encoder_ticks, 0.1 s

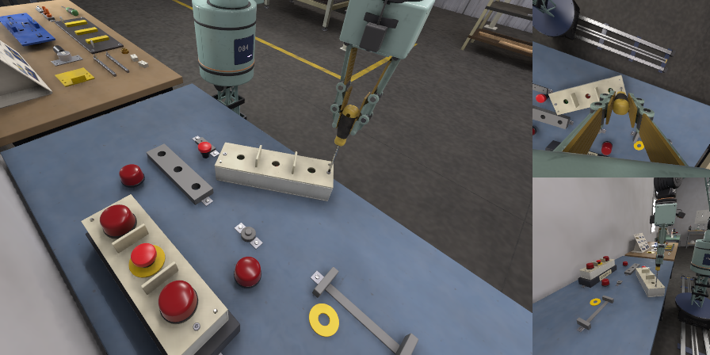R joints 24 49 73 0 58 55, 892 -387 234, 0 -1 -100, 98 20 0, 30. Torso joints 226. Base. Camera 1085 -895 569, -43 53 -74, 72 69 8
2322,2609,2877,2042,2705,2673,30,226,0,0,2048

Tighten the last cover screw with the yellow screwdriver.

2323,2612,2875,2049,2706,2901,20,226,0,0,2048
